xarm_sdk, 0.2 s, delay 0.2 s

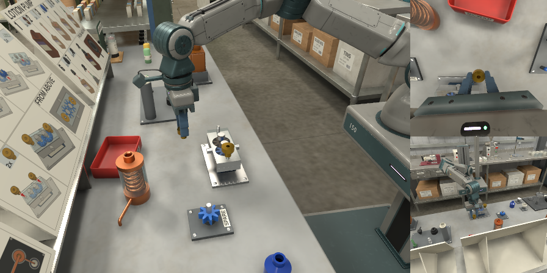R 674 -36 887, -1 0 -100, 16 -99 0, 28. Base. Camera 681 594 1296, -8 -81 -57, -99 13 -4
arm.set_servo_cartesian([674.3, -35.8, 886.7, 179.8, 0.5, 9.1])
arm.set_gripper_position(219)
base.move(0.0, 0.0, 0.0)

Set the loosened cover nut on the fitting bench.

arm.set_servo_cartesian([674.4, -36.1, 831.8, 179.6, 0.1, 8.9])
arm.set_gripper_position(0)
